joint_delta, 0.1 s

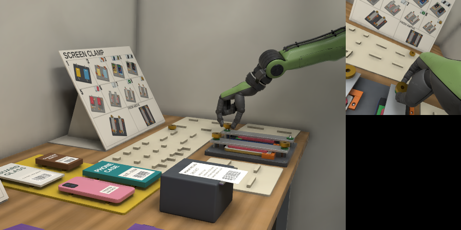R joints -24 26 98 -39 53, 349 -338 57, 9 11 -99, 85 -53 2, 10, tips 15 31 124, 15 66 125, 7 45 63, -10 43 56. Torso joints 903. Base. Camera 524 958 345, 0 -98 -20, -100 0 4

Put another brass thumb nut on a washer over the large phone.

R487508491542593490t503513496i502488497m500500500r500500500 B500500500
